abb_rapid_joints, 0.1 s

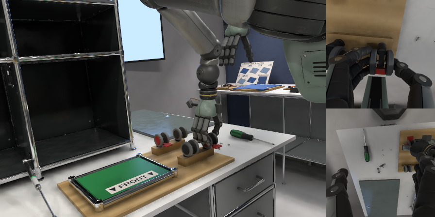R joints -39 146 63 115 -76 39 76, 455 -170 345, 0 0 -100, 0 100 0, 126, tips 0 -75 145, 23 74 147, 0 74 147, -23 74 147. L joints 111 3 -125 103 -53 10 -82, 474 -3 82, 5 0 -100, 0 -100 0, 34, tips 0 28 144, 23 -25 147, 0 -25 147, -23 -24 147. Torso joints 829. Base. Camera -124 651 371, 78 -60 -19, -62 -78 -9
T_ROB_R: MoveAbsJ [-38.6,146.4,62.7,115.0,-76.1,39.1,75.9], vmax, fine, tool0;
T_ROB_R: g_MoveTo 126.1;
T_ROB_R: Set_thumb [0.0,-75.3,145.1];
T_ROB_R: Set_index [23.0,73.6,146.7];
T_ROB_R: Set_middle [0.0,73.6,146.7];
T_ROB_R: Set_ring [-23.0,73.6,146.7];
T_ROB_L: MoveAbsJ [110.7,3.4,-125.0,103.4,-53.4,9.6,-82.2], vmax, fine, tool0;
T_ROB_L: g_MoveTo 34.4;
T_ROB_L: Set_thumb [0.0,27.6,144.4];
T_ROB_L: Set_index [23.0,-24.6,146.9];
T_ROB_L: Set_middle [0.0,-24.6,146.8];
T_ROB_L: Set_ring [-23.0,-24.4,146.8];
Set_torso [828.5];
Set_base [0.0,0.0,0.0];

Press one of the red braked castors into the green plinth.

T_ROB_R: MoveAbsJ [-38.6,146.4,62.7,115.1,-76.1,39.1,76.0], vmax, fine, tool0;
T_ROB_L: MoveAbsJ [111.6,3.8,-124.4,103.9,-53.9,10.3,-82.1], vmax, fine, tool0;
T_ROB_L: g_MoveTo 19.9;
T_ROB_L: Set_thumb [0.0,-7.7,127.3];
T_ROB_L: Set_index [23.0,-4.2,140.0];
T_ROB_L: Set_middle [0.0,-3.6,139.9];
T_ROB_L: Set_ring [-23.0,-3.4,139.8];
Set_base [0.0,0.1,0.0];
